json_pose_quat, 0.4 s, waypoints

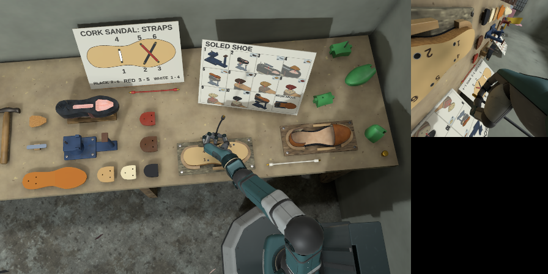R 300 -496 124, -16 -92 -36, 98 -17 0, 1, tips 19 34 106, 19 56 108, 6 45 62. Base. Camera 369 -84 1482, -2 -28 -96, -100 6 0
{"arm": {"position": [0.300, -0.496, 0.124], "rotation": [0.362, 0.632, 0.530, -0.434], "gripper": 0.001, "thumb": [0.019, 0.034, 0.106], "index": [0.019, 0.056, 0.108], "middle": [0.006, 0.045, 0.062]}, "base": [0.000, 0.000, 0.000]}

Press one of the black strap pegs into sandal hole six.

{"arm": {"position": [0.268, -0.481, 0.144], "rotation": [0.357, 0.647, 0.513, -0.437], "gripper": 0.000, "thumb": [0.019, 0.043, 0.102], "index": [0.020, 0.048, 0.103]}}
